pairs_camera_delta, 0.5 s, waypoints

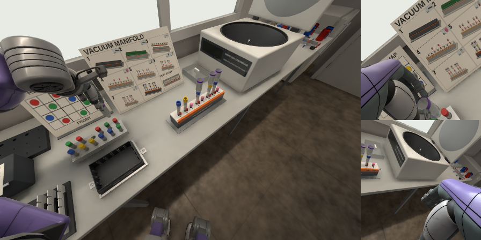R 397 -9 167, 0 58 81, 21 -79 57, 96, tips 15 -12 123, 21 106 124, 4 106 125, -13 107 122. L -281 -54 418, 0 58 81, 54 68 -49, 18, tips 15 -30 124, 24 -64 125, 6 -63 125, -10 -42 56. Base. Head 12 54. Camera 1245, 0 -58 -81

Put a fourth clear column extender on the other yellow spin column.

R: position x=+0 y=+0 z=+0 thumb thumb_x=+0 thumb_y=+0 thumb_z=+0 index index_x=+0 index_y=+0 index_z=+0 ring ring_x=+0 ring_y=+0 ring_z=+0 | L: position x=+146 y=-39 z=+1 rotation rx=-0.1 ry=+0.4 rz=+0.0 grip=-14 thumb thumb_x=+1 thumb_y=-10 thumb_z=-3 index index_x=-1 index_y=+5 index_z=-1 middle middle_x=+0 middle_y=+6 middle_z=-2 ring ring_x=-1 ring_y=-1 ring_z=+0 | base forward=+0 left=+0 turn_left=+0.0 | head pan=+0.2 tilt=-0.1
